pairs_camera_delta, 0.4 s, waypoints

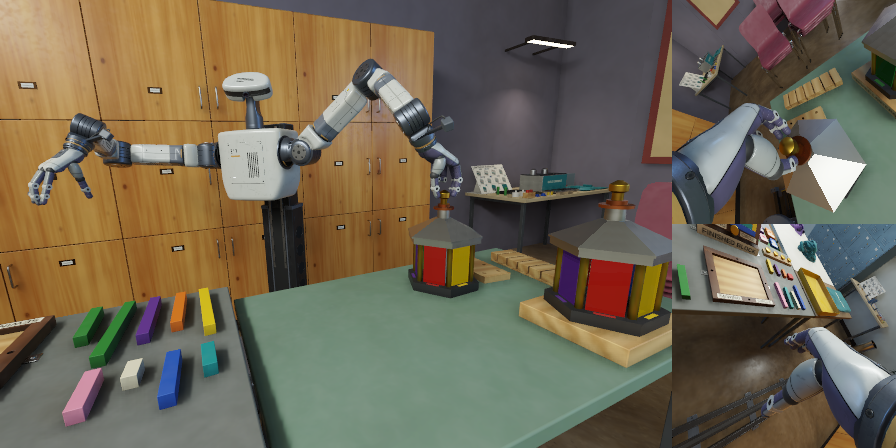R -762 -75 893, 4 98 21, -35 21 -91, 96, tips 15 -12 123, 21 106 124, 4 106 125, -13 107 122, -28 104 102. L 294 -85 858, 4 98 21, -89 13 -44, 36, tips 15 -22 124, 24 -72 125, 6 -73 125, -10 -40 66, -21 -39 59. Base. Camera 368, -4 -98 -21

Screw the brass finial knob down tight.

R: position x=+0 y=+0 z=+0 | L: position x=+1 y=+0 z=+0 rotation rx=-1.5 ry=-44.5 rz=-8.9 grip=+1 thumb thumb_x=+0 thumb_y=+0 thumb_z=+0 index index_x=+0 index_y=-1 index_z=+0 middle middle_x=+0 middle_y=+0 middle_z=+0 ring ring_x=+0 ring_y=+0 ring_z=+0 little little_x=+0 little_y=+0 little_z=+0 | base forward=+0 left=+0 turn_left=+0.0
